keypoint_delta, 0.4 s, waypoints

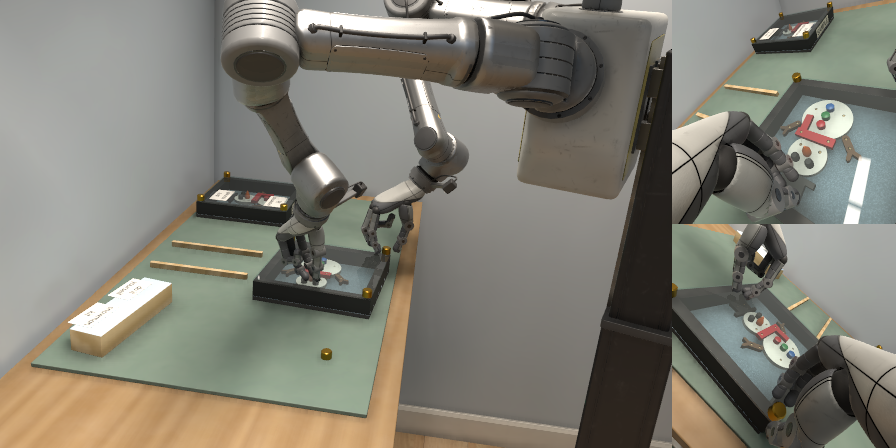R 146 564 1396, 0 100 0, -100 0 -5, 25, tips 15 30 134, 26 71 136, 7 71 135, -11 43 71. L -10 565 1237, 25 97 2, 64 -15 -75, 5, tips 17 -40 135, 26 -61 136, 7 -61 135, -11 -43 71. Base. Camera 635, 2 35 94, 100 -6 0

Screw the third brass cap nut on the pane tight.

R499503501487499497514499502t501507500i500491500m500492500r500500500 L499507500511497489492502512t500500500i500499500m502473508r500500500 B500500500
